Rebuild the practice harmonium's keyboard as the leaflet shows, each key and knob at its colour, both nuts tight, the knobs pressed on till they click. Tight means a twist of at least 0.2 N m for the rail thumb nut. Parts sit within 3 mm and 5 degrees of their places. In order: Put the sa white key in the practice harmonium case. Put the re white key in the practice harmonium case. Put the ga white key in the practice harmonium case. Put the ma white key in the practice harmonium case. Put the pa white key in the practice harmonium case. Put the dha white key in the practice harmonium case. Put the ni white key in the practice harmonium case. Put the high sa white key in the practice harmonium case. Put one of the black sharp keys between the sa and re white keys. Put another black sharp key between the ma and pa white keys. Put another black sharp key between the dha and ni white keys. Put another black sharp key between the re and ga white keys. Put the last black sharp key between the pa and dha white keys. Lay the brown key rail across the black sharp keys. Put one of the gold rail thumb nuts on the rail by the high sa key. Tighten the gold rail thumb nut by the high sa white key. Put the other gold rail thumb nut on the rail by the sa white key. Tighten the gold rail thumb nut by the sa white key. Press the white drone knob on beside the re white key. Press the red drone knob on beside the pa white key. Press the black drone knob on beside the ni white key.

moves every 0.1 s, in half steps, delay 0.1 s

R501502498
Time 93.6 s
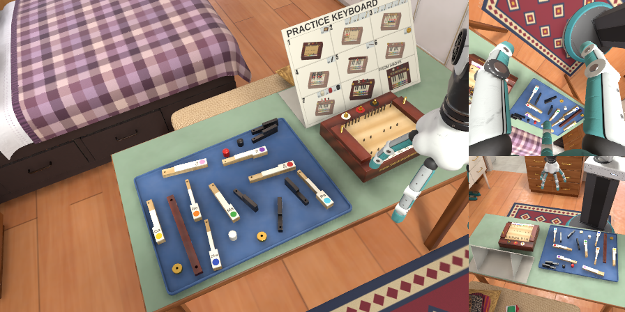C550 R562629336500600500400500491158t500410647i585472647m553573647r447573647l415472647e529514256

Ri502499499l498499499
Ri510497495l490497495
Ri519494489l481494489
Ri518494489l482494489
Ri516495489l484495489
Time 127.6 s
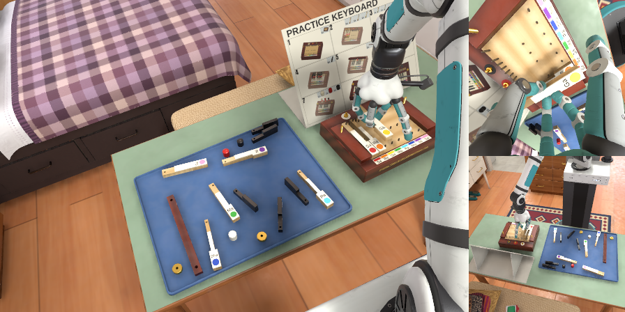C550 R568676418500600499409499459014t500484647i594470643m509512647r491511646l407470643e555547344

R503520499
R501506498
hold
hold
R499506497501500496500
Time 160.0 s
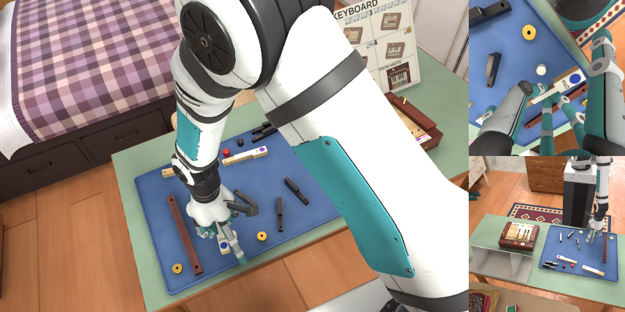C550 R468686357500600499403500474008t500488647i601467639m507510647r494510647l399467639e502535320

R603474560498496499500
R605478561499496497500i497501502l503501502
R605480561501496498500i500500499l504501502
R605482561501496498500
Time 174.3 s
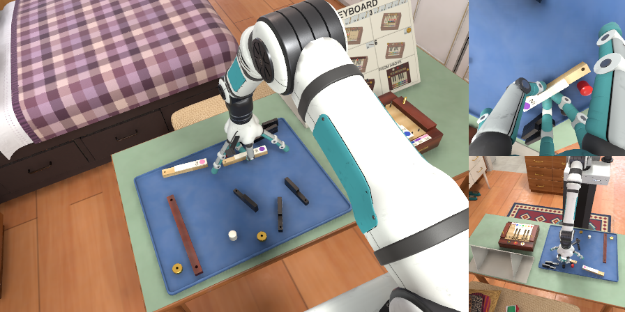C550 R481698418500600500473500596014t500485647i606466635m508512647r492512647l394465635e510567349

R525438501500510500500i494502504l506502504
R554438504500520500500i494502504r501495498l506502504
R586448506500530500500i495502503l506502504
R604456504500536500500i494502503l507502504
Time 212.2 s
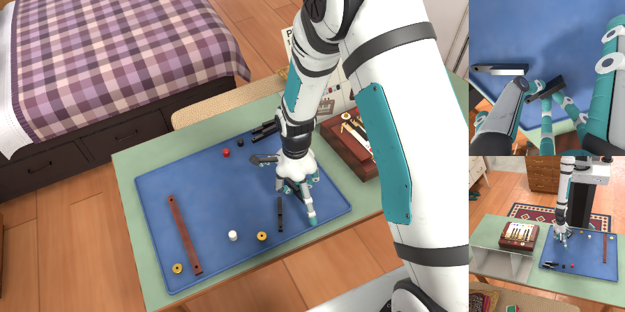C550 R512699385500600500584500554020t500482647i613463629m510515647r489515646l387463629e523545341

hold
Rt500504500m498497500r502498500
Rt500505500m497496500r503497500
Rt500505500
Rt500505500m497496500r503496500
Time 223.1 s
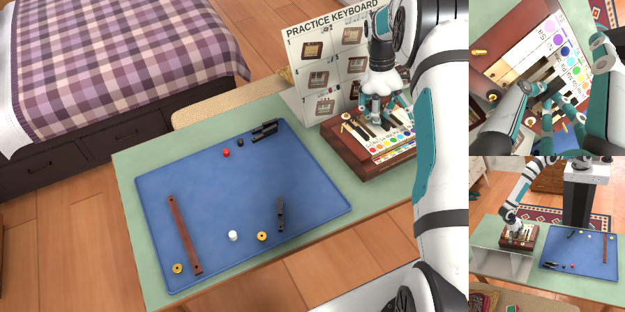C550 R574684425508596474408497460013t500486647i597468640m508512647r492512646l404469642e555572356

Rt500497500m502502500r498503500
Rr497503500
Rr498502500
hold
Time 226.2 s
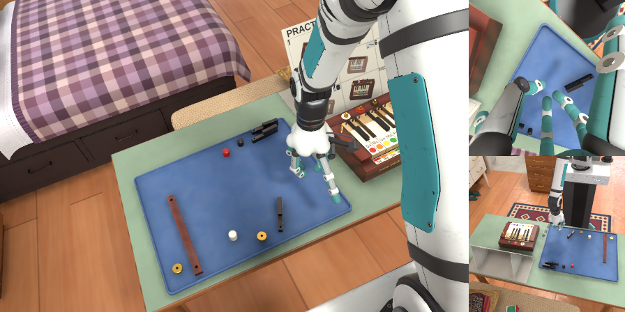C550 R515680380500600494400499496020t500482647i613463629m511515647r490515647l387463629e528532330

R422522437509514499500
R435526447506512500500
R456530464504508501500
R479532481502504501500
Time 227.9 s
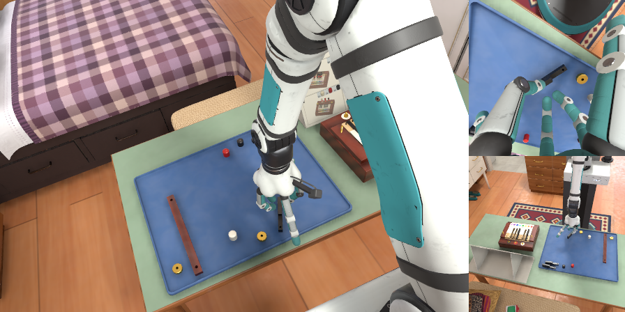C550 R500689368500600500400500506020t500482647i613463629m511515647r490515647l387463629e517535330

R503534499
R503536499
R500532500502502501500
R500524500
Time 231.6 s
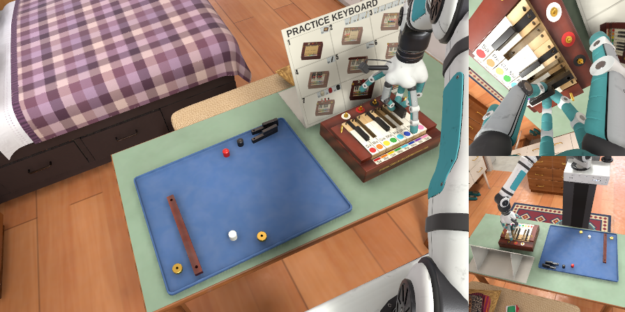C550 R585678430501600497591501541010t500487647i598468640m508510647r492510647l403468640e562559349

hold
hold
hold
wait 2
R497500497
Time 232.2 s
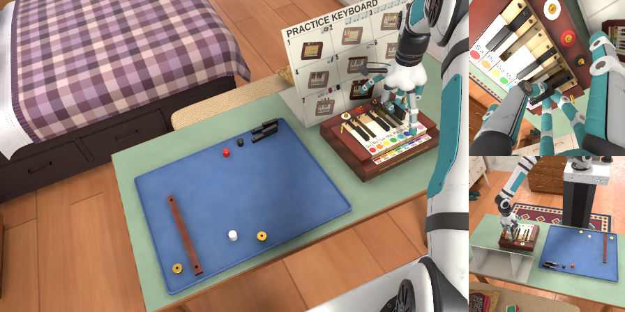C550 R585679430501600497591500541010t500487647i598468640m508510647r492510647l403468640e562561350

hold
hold
hold
R501504498497498501500
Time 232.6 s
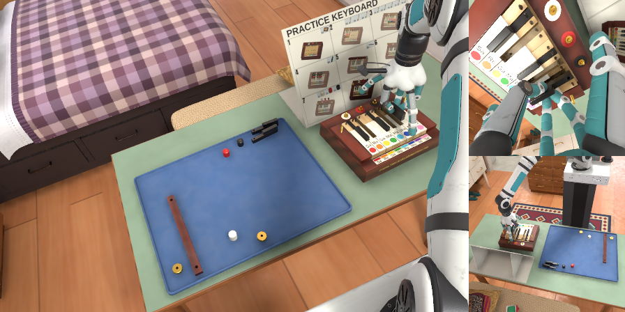C550 R585679430501600497591500541010t500487647i598468640m508510647r492510647l403468640e562560350

R499508497
R499512497496500499500
R500514500496500499500
R500516500
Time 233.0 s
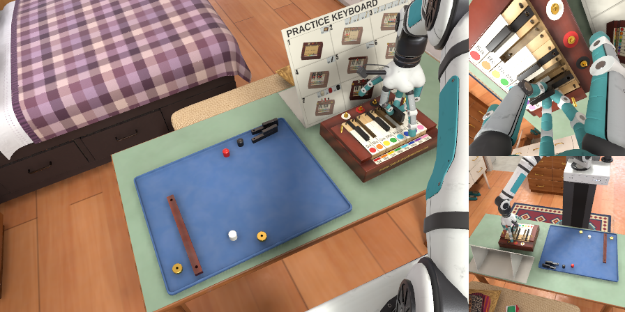C550 R584681430501600494591501542009t500487647i598468640m507510647r492510647l403468640e562563351

R501514498m500496498r501495497
R501510498504500501500
R501508498507500503500
hold
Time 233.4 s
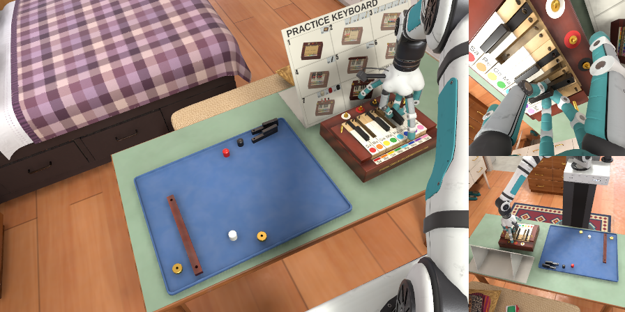C550 R585684430500600496591501542009t500487647i598468640m507510647r492510647l403468640e563564351

R499502497
hold
hold
Rt500505498m501497499r501497499
R501502498t500502499m500499499r500499499
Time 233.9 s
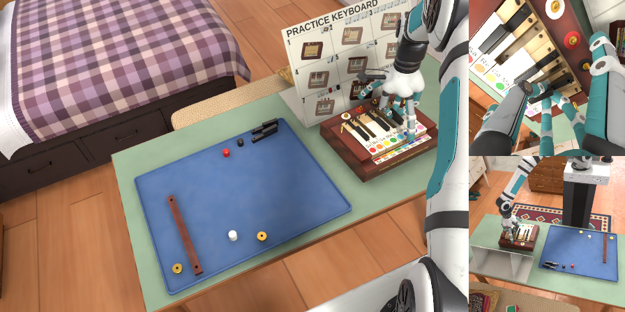C550 R584684430500600497591501542009t500487647i598468640m507510647r492510646l403468640e563563351

Rt500499500m500501500r500501500
hold
Rm501501500r499501500
Rt500499500
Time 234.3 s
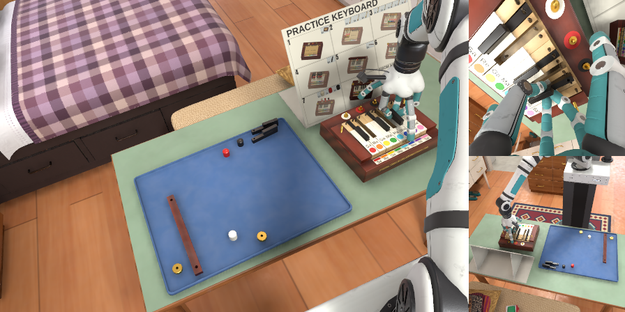C550 R585684430500600497591501542012t500486648i598468640m508511647r492511647l403468640e563564351

Rt500497500m502502500r498502500
Rt500497499m502502500r498502500
Ri503499498m501501500l496499498
Ri509497494r500501500l492497495
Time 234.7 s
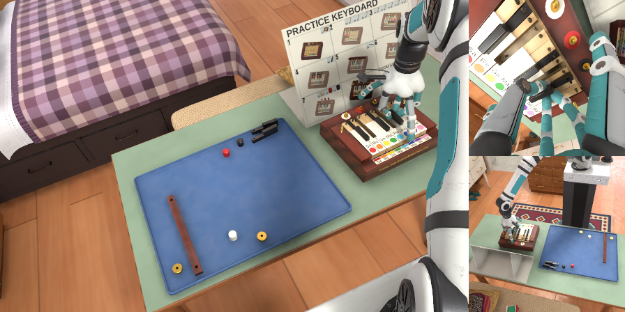C550 R585684430500600497591501542017t500483647i598468640m509513647r490513647l403468640e563564351

Ri510497493l491497494
Rt500501500i510497492l491497493
Ri507498494l492498494
R501498498l494498495
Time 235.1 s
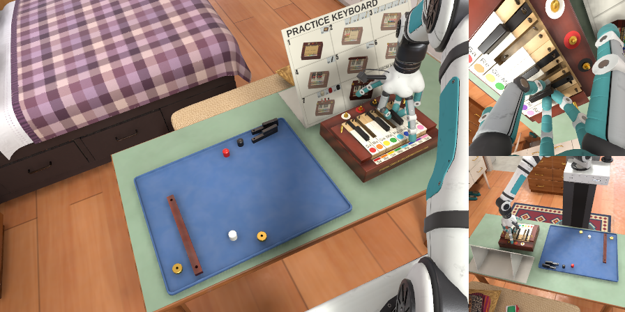C550 R585684430500600497591501542017t500483647i608465633m509513647r490514647l393465634e563564351

R501494498i503499497l496499497
R499490497
R499488497l499500499
hold
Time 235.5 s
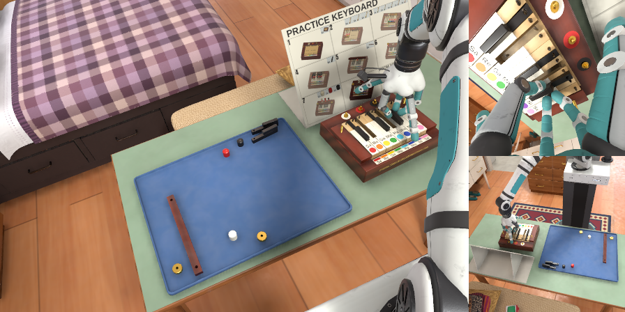C550 R585682430500600497591501542017t500484647i612464630m509513647r490514647l387463629e563562350

hold
hold
R497490497502500501500
R492480493
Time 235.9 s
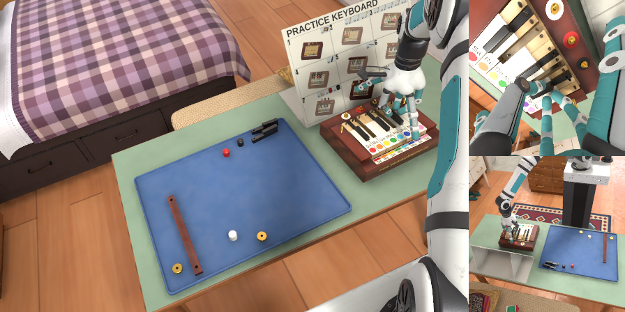C550 R584682430500600497591501542017t500484647i612464629m509513647r490514647l388464629e562561350

R487486489504500500500
R485502488504500500500
R490510492
R497514497
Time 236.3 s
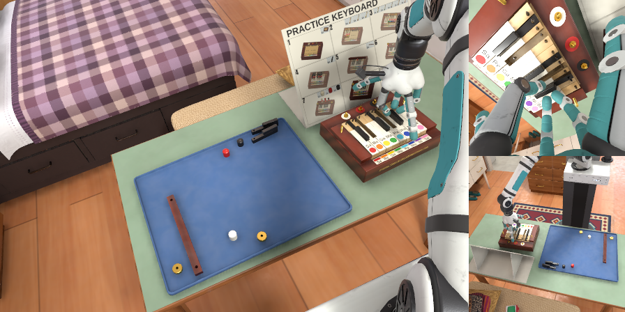C550 R582680428500600500591500542017t500484647i612464629m509513647r490514647l388464629e561558349

R501514498
R500512500
R501508498
hold
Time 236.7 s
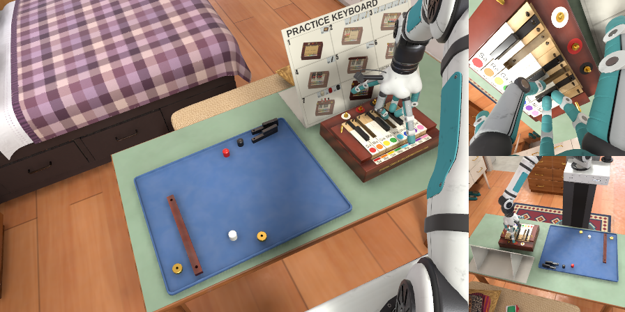C550 R582682428500600500591500542016t500484647i612464629m509513646r490513646l388464629e561559349

R499504497
Rm501501501
R499502497t500498500m502503501r499502501
R499484497m503503501
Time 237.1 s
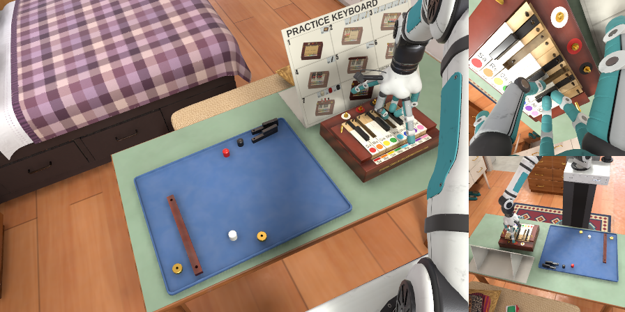C550 R582682428500600500591500542016t500484647i612464629m509513646r490513646l388464629e561559349

R494464500502496501500r498503501
R464458503502480501500m501501500r499501500
R429466505500462500500
R402484509498448499500m499499500
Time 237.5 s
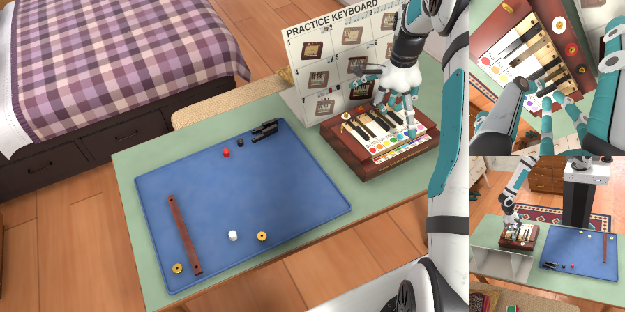C550 R578676428500600501588500548022t500482647i612464629m511515647r489515647l388464629e559555347

R386498511500438500500
R379508513500434500500
R379510513500434500500
R379514513499434502500
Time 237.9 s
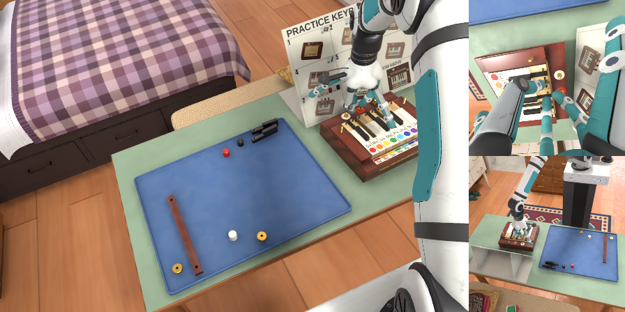C550 R551674432501600500552500585021t500482647i612464629m511515647r489515647l388464629e544554349

R382516512499436502500
R381516514502436501500
R382520512502434501500
R382522512500436500500
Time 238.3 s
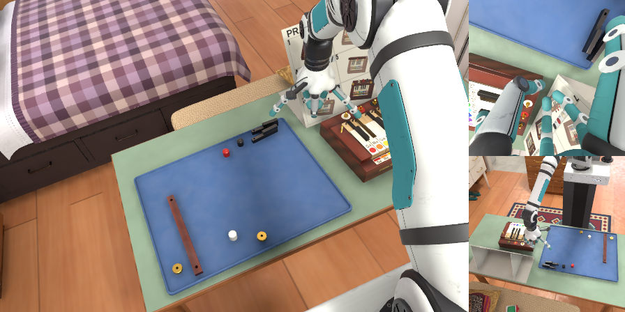C550 R524678435500600500504500600021t500482647i612464629m511515647r489515647l388464629e531559351

R386526511499438502500
R401526511499446502500
R424528507502458501500
R455532504502476501500
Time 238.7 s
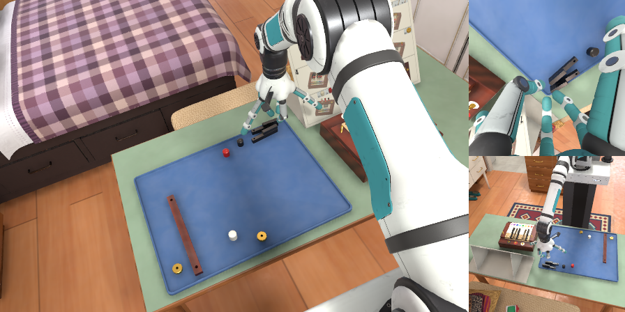C550 R500683437501600499461501592021t500482647i612464629m511515647r489515647l388464629e520569353

R483532500499490502500
R498520499
R500506500502500501500
R501502498
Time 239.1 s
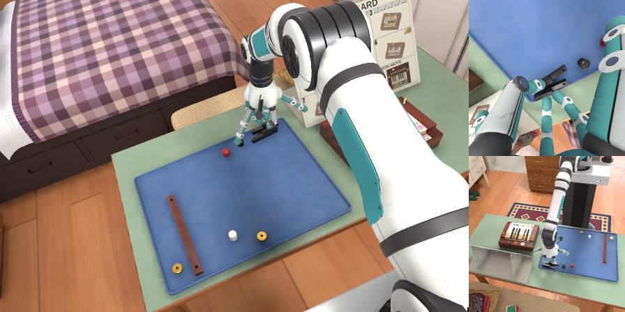C550 R496689438500600499454500589021t500482647i612464629m511515647r489515647l388464629e519573354

hold
hold
hold
R503500499
R504500500
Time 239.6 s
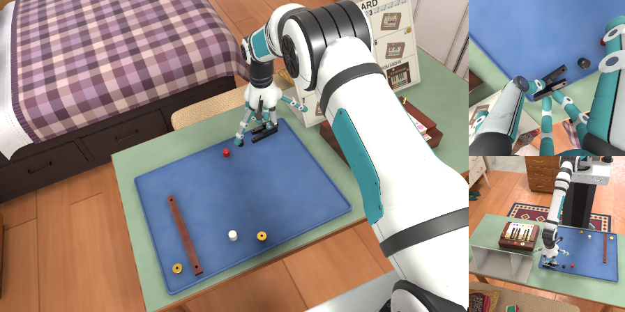C550 R496689438500600500454500589021t500482647i612464629m511515647r489515647l388464629e519573354

hold
hold
hold
R501512498
R500526500
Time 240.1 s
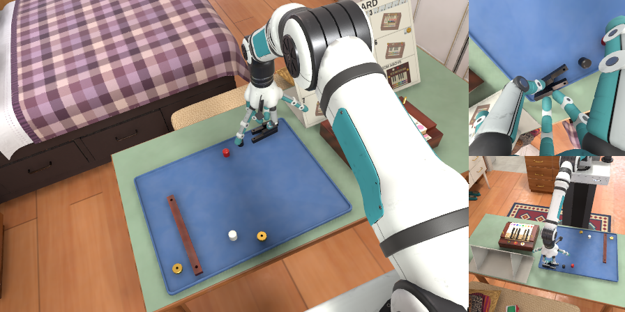C550 R496689438500600500454500589021t500482647i612464629m511515647r489515647l388464629e519573354

R500534500
R501536498
R501530498
R501524498
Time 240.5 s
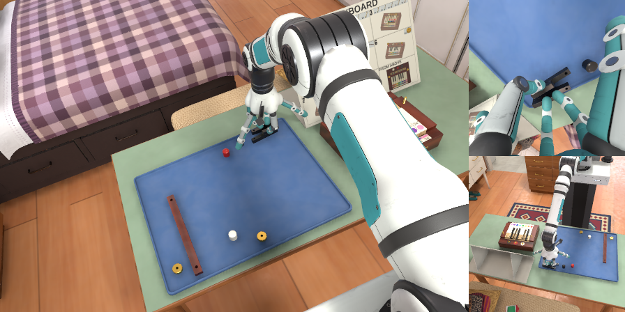C550 R496696438500600500454500589020t500482647i612464629m511515647r489514646l388464629e519579356

R501514498
hold
hold
Rt500502500m498498500r501499500
Rt500505500m496495500r503496500
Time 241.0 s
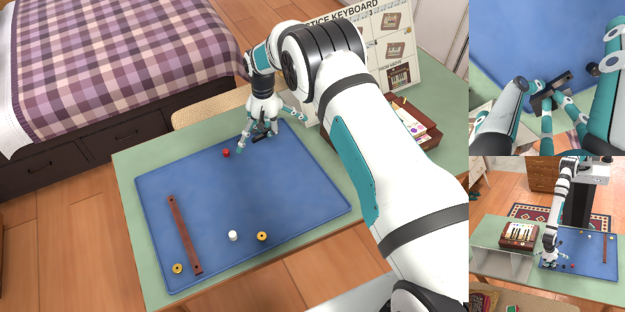C550 R496698438500600500454500589020t500482647i612464629m511515647r489515647l388464629e519580356

Rt500505500
Rt500506500m496495499r503496500
Rt500506500m496494499r503496500
Rt500500499m499498499r503496500
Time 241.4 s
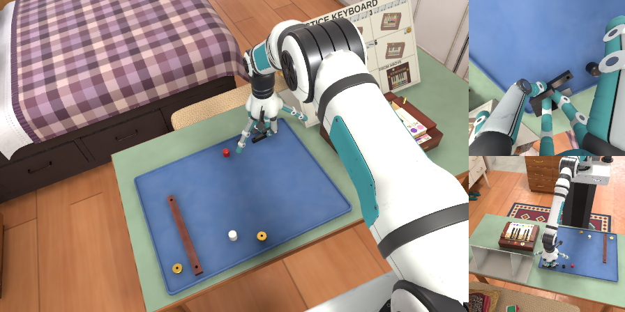C550 R496698438500600500454500589012t500486647i612464629m507511648r491511647l388464629e519580356

Rt500504497i500500501m498496497r502498498
Rt500506496i498500502m497495496r503496497l504501504
R501498498i495501504r502498497l506502505
R501480498i494502505r502497498
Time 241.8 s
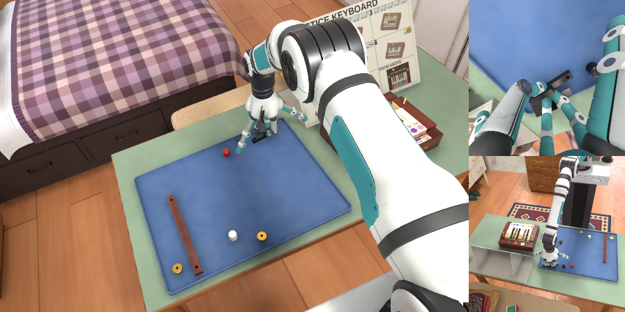C550 R496698438500600500454500589009t500487647i612464630m507510647r493510647l389464630e519580356

R503462499500502500500i494502505l506502505
R515444495500512500500i494502504l506502505
R534434490500524500500i494502504l506502504
R565438482500542500500i494502504
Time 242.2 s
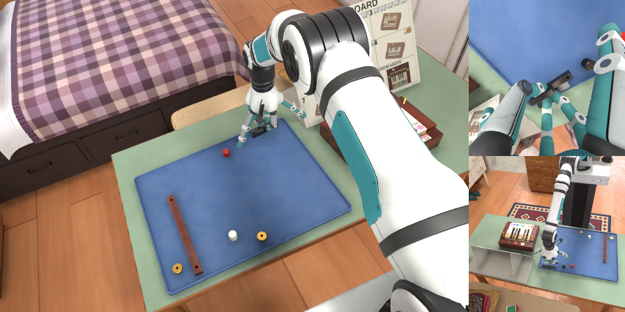C550 R498689438500600500460500591009t500487647i604466636m507510647r493511647l396466637e521569354

R590448477500558500500
R603456474498568499500r502496498l503501502
R605462472499572497500i498501502
R608470471499574497500
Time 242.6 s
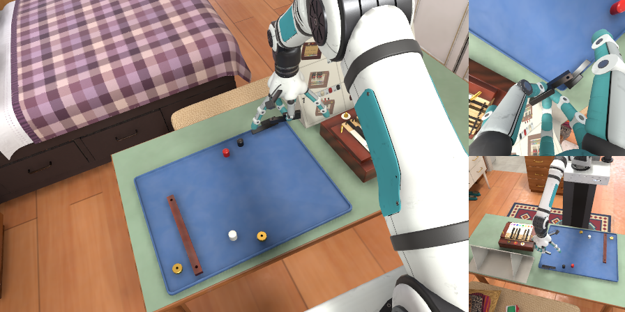C550 R518677433500600500504500600009t500487647i600468639m507510647r492510647l401468639e531555349

R610476472498574499500
R610482470498574499500
R610488470499574497500
R606498471499572497500
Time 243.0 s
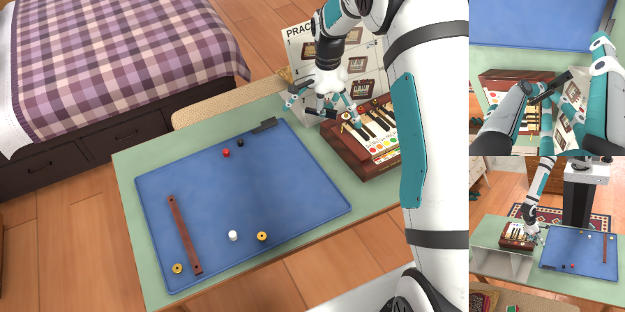C550 R543672426501600499558500581009t500487647i599468640m507510647r492510647l402468641e543548345

R598506474498566499500
R579512479498554499500
R557520486499538497500
R532528491499520497500
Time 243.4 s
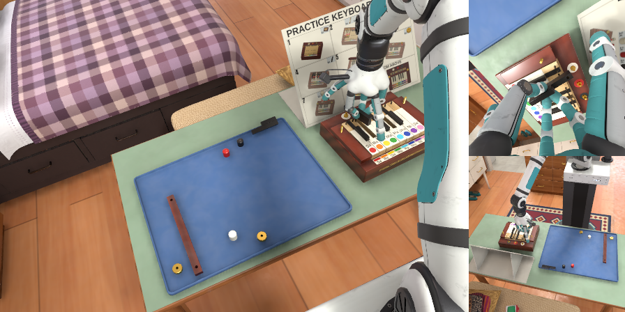C550 R562674422501600498588501547009t500487647i599468640m507510647r492510647l402468641e552548345

R510530495500508500500
R501518496i499500501m498495498
R501506498
hold
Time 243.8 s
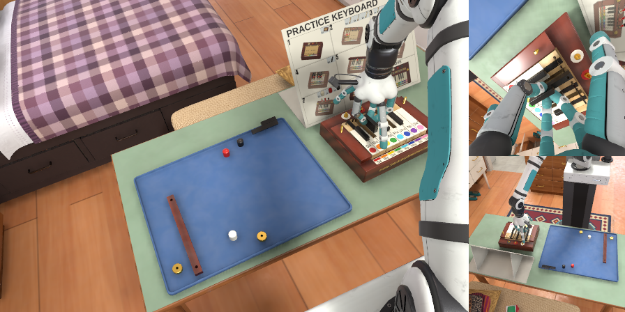C550 R565678421501600497591501541009t500487647i599468640m507510647r492510647l402468641e553550346

hold
R501504498i501500499
R501510498
R501514498498500499500
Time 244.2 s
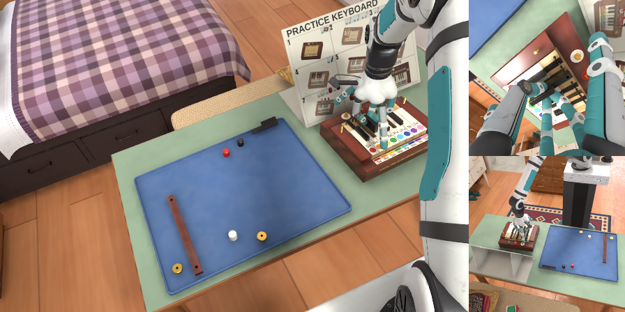C550 R565679421501600497591500541009t500487647i598468641m507510647r492510647l402468641e553551346

R501516498496500499500i499500500
R501514498
R501512498
R501510498504500501500
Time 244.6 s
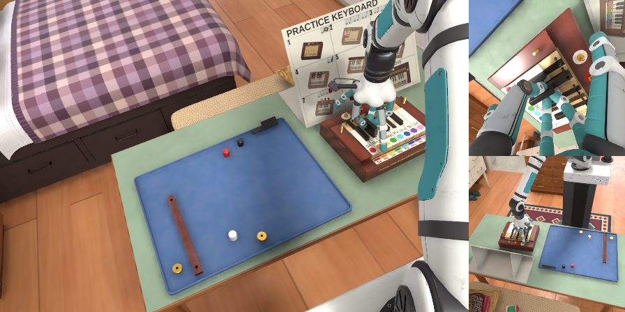C550 R565682421501600496591501541009t500487647i597468641m507510647r492510647l402468641e553553348

R501508496507500503500
hold
hold
R499502497502500501500
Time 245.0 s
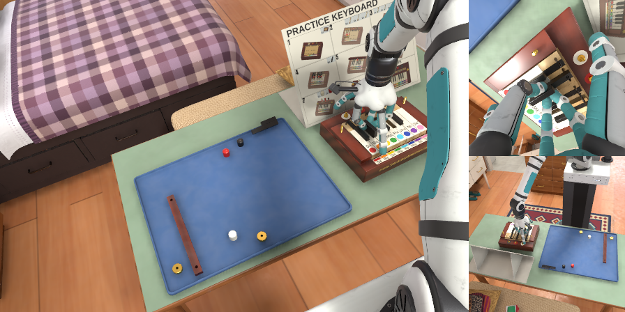C550 R565683421500600499591500541009t500487647i597468641m507510647r493510647l402468641e553552347

hold
hold
hold
hold
Rt500503499m499497499r501498499
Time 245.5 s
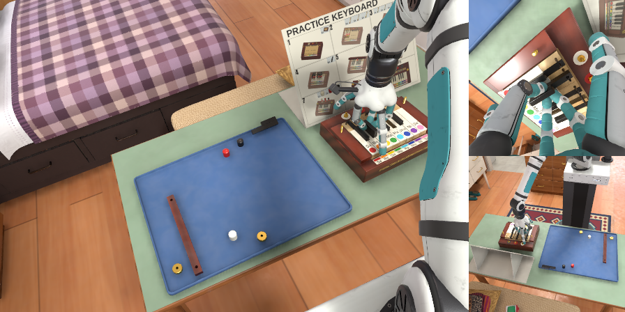C550 R565683421500600500591500541009t500487647i597468641m507510648r493511647l402468641e553552347

R500502500t500499500m500499500r500499500
Rm500501500r500501500
Rt500499500m500501500r499501500
R499502497t500499500m501501499
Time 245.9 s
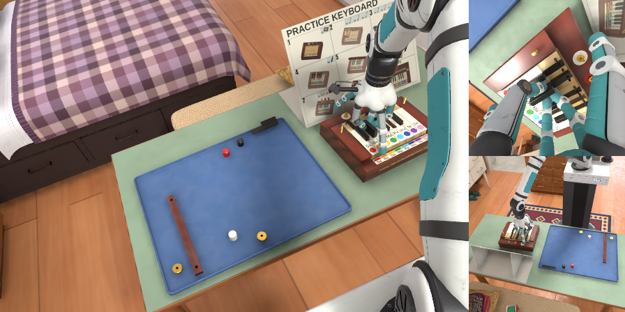C550 R565683421500600499591500541011t500487647i597468641m507512648r492512647l402468641e553552347

Rt500498500r499501499
Rt500495500m503502499r498502499
Rt500494501m503502500r497503500
Rt500493501r498502500
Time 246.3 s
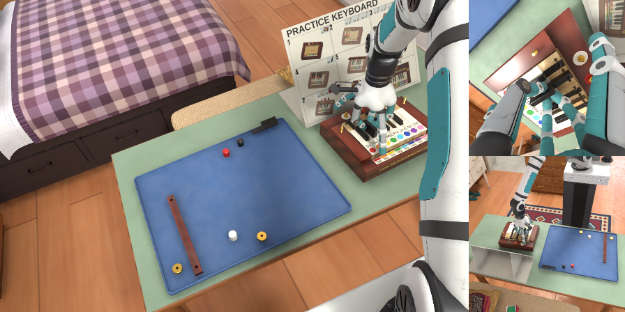C550 R565684421500600500591500541015t500486645i597468641m509513647r490514646l402468641e553552347

Rt500493502m501501500r499500500
Rt500493502
R499502497t500493503r501499500
R499500497t500493503
R499496497t500492504
